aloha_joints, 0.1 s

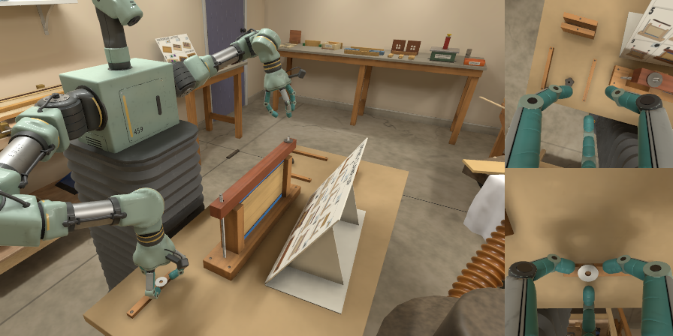R joints 87 58 -111 126 -131 85 -13, 370 -274 11, 0 0 -100, -50 -86 0, 44, tips 0 -30 133, 26 15 133, -26 15 133. L joints 132 71 -111 130 -123 113 -26, 399 364 269, 29 11 -95, 69 -71 13, 57, tips 0 36 147, 32 -18 147, -31 -18 147. Torso joints 382. Base. Camera 837 -619 651, -44 75 -50, 86 50 0
[2.299, 1.247, -1.940, 2.267, -2.147, 1.964, -0.446, 0.40, 0.000, 0.036, 0.147, 0.032, -0.018, 0.147, -0.031, -0.018, 0.147, 1.513, 1.016, -1.943, 2.206, -2.289, 1.489, -0.232, 0.31, 0.000, -0.030, 0.133, 0.026, 0.015, 0.133, -0.026, 0.015, 0.133, 0.382, 0.000, 0.000, 0.000]

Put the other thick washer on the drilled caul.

[2.299, 1.247, -1.940, 2.267, -2.147, 1.964, -0.446, 0.40, 0.000, 0.036, 0.147, 0.032, -0.019, 0.147, -0.032, -0.019, 0.147, 1.512, 1.017, -1.943, 2.207, -2.290, 1.488, -0.231, 0.30, 0.000, -0.029, 0.133, 0.024, 0.014, 0.133, -0.023, 0.013, 0.133, 0.382, 0.000, 0.000, 0.000]
